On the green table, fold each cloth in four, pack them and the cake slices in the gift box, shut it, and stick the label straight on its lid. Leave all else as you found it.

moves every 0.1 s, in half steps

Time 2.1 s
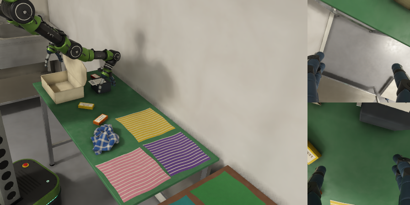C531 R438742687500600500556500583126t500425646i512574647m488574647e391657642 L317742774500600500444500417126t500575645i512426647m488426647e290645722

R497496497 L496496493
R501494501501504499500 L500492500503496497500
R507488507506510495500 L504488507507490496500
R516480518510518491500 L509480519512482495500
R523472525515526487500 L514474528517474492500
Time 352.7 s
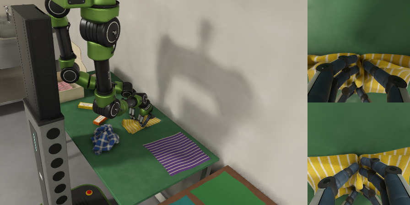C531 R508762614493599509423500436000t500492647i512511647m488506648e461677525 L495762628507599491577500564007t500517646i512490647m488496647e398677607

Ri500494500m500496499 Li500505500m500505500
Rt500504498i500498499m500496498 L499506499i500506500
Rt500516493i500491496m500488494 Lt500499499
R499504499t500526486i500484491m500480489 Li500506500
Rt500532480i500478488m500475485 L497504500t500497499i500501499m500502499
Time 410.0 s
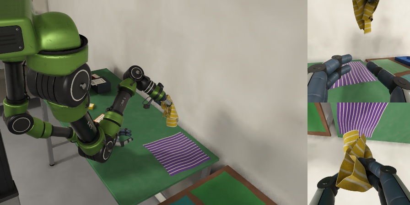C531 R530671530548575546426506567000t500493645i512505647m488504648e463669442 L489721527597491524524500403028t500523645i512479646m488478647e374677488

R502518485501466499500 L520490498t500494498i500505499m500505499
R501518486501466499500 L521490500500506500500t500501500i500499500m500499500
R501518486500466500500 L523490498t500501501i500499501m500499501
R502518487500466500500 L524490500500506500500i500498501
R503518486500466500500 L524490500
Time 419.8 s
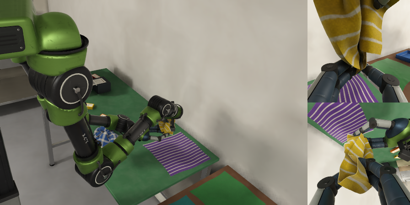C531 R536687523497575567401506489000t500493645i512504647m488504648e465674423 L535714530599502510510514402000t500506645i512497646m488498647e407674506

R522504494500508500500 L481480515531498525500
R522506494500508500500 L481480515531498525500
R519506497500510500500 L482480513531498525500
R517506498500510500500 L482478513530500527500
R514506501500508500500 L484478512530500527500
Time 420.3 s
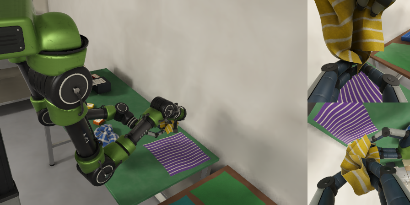C531 R541688522501575567400506495000t500493645i512504647m488504648e466674424 L531711533597518513505538408000t500506645i512497646m488498647e400676503

R513506502500508500500 L485478511530500527500
R510506502500508500500 L485478511531498528500
R508508503500508500500 L487476509533498527500
R507510505500508500500 L487474509533498527500
R507510505501508499500 L488474508530500527500
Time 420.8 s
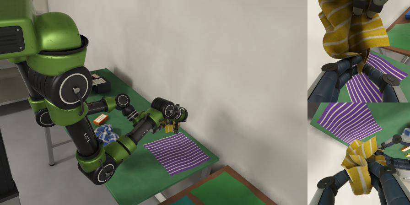C531 R543690523505575566400506501000t500493645i512504647m488504648e467674425 L528707536592534519496558419000t500505645i512498646m488498647e399676502

R506512503501508499500 L488472508530500527500
R507514502499508499500 L490472509530500527500
R506516503500508500500 L490472507530500527500
R506516503500508500500 L490472507531498528500
R503518503500508500500 L490472507533498527500
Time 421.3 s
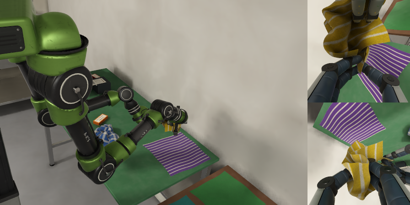C531 R545693524509574566400506507000t500493645i512504647m488504648e467674426 L526701538584546528483572433000t500505645i512498646m488498647e402675502

R503518503500508500500 L491470505531498525500
R501514501500508500500 L493474504526500522500
R501510501 L494480503519500518500
L496488501512500510500
hold
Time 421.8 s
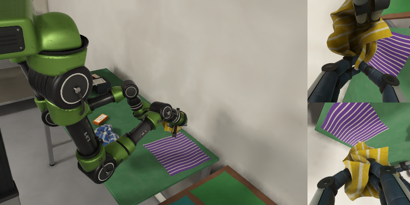C531 R546696525512574566401506511000t500493645i512504647m488504648e466674426 L525697539577552537472579446000t500505645i512498646m488498647e407674502

R499500499
hold
hold
Rt500528483i500478488m500476486
Rt500514491i500491494m500489493
Rt500490499i500513499m500514499
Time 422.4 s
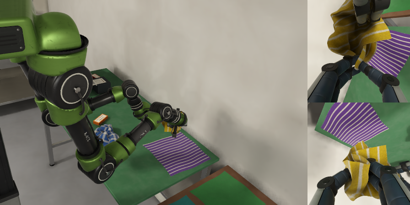C531 R546696525512575566401506511000t500493645i512505646m488505648e466674426 L525697539576553538471580447000t500505645i512498646m488498647e407674502

Rt500477500i500521500m500523499
Rt500471501i500526501m500524499
Rt500479501i500522501m500521500
Rt500491500i500512500m500512500
Ri500504500m500506500
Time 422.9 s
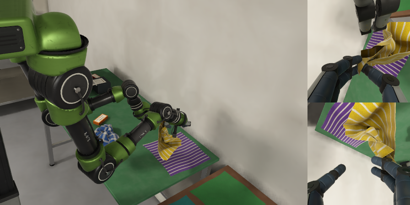C531 R546696525512575566401506511050t500466645i512533647m488532647e466674426 L524697539576553538471580447000t500505645i512498646m488498647e407674502

Rm500502500
hold
hold
hold
hold
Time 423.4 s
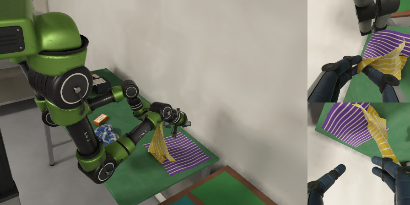C531 R546696525512575566401506511050t500466645i512533647m488533647e466674426 L524697539576553538471580447000t500505645i512498646m488498647e407674502

hold
hold
hold
hold
hold
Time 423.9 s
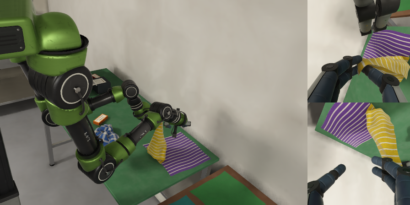C531 R546696525512575566401506511050t500466645i512533647m488533647e466674426 L524697539576553538471580447000t500505645i512498646m488498647e407674502

hold
hold
hold
hold
hold
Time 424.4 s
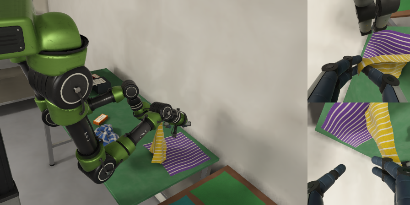C531 R546696525512575566401506511050t500466645i512533647m488533647e466674426 L524697539576553538471580447000t500505645i512498646m488498647e407674502

hold
hold
hold
hold
hold
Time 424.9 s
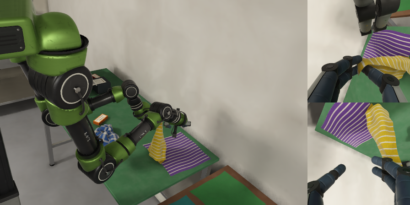C531 R546696525512575566401506511050t500466645i512533647m488533647e466674426 L524697539576553538471580447000t500505645i512498646m488498647e407674502

hold
hold
hold
hold
hold
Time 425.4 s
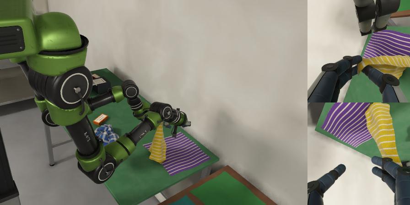C531 R546696525512575566401506511050t500466645i512533647m488533647e466674426 L524697539576553538471580447000t500505645i512498646m488498647e407674502

hold
hold
hold
hold
hold
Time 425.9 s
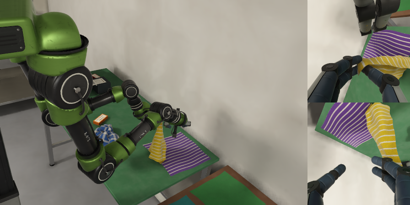C531 R546696525512575566401506511050t500466645i512533647m488533647e466674426 L524697539576553538471580447000t500505645i512498646m488498647e407674502

hold
hold
hold
hold
hold
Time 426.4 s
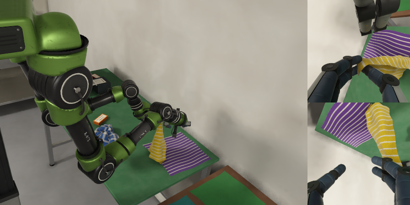C531 R546696525512575566401506511050t500466645i512533647m488533647e466674426 L524697539576553538471580447000t500505645i512498646m488498647e407674502

hold
hold
hold
hold
hold
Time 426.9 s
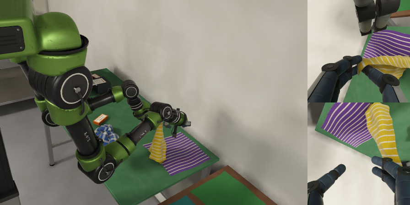C531 R546696525512575566401506511050t500466645i512533647m488533647e466674426 L524697539576553538471580447000t500505645i512498646m488498647e407674502

hold
hold
R506490486503500503500t500504500i500496500m500496500 L494490500
R515480472505500509500t500510500i500495500m500490500 L490480504501500501500
R525472447511502517500t500505500i500495500m500495500 L486466505
R530472432514502525500t500505500i500495500m500495500 L484454506503502500500
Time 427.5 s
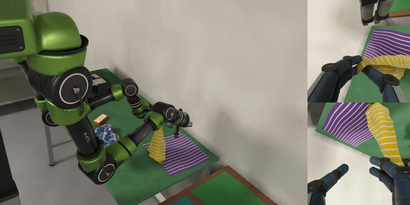C531 R548695522510574567401503512040t500471645i512529647m488528647e467674425 L524695540576553538471580447000t500505645i512498646m488498647e407674502

R526480430516502532500t500503500i500495500m500496500 L486454502503502500500
R518490440518504538500t500504499i500498499m500497499 L489462499506502500500
R509498451519506542500t500511497i500492498m500491498 L492470497504502502500
R502506455519506542500t500503499i500497499m500497499 L493474495504502502500
R498510456521506543500t500507498i500493499m500494499 L494474497503502500500
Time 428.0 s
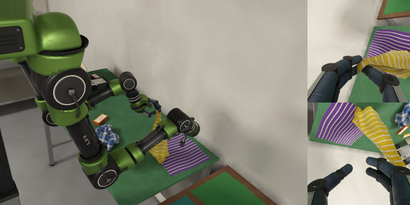C531 R552692510494565576404476513025t500480644i512522646m488521645e470674421 L521687540576552538469581450000t500505645i512498646m488498647e407674503

R494512454521508543500t500495502i500502501m500503501 L493474495504502499500
R489514453519508545500i500502501 L493474495504502499500
R485514454519508545500t500495502 L493476495506504500500
R482514460519506545500 L493476495
R480516464518506543500 L493476495504502502500
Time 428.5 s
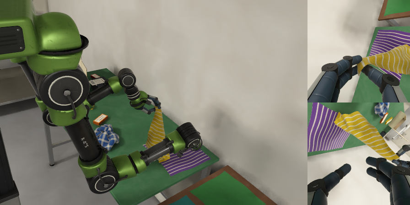C531 R550695500480549585418445513029t500476645i512522646m488522646e471674416 L521682539577551538468582453000t500505645i512498646m488498647e408674502

R477518469518508543500 L493478495504502502500
R474518475516510545500 L493480495
R471518477516510545500 L494482497503502500500
R471516480514512544500 L494482497503502500500
R468516480514512544500 L493482495504502502500
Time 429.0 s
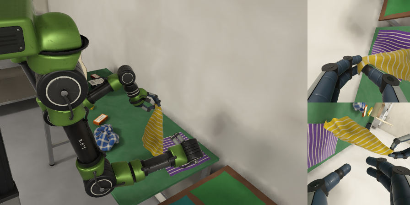C531 R545698495473530592441420509029t500476646i512522646m488523646e469675413 L520678538577551538467583455000t500505645i512498646m488498647e409674502

R468518480514512544500 L493484495504502502500
R467520482514512544500 L495484494504502499500
R467520482514512544500 L495484494504502499500
R467520482514512544500 L495486494503502500500
R465522483512512546500 L495486494504502502500
